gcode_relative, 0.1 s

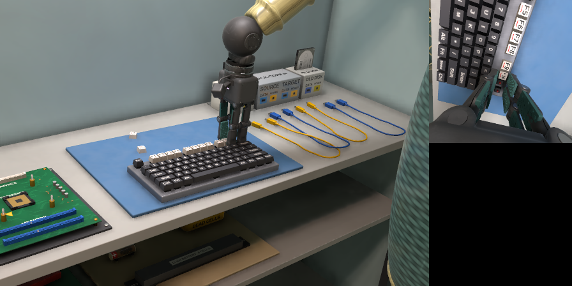R 648 -78 51, 0 0 -100, 98 -20 0, 22. Base. Camera -138 889 616, 59 -68 -43, -73 -68 8

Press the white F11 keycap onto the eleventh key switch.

G91 G1 X1.5 Y1.5 Z3.4 A0.0 B0.1 C-1.5 S21.5
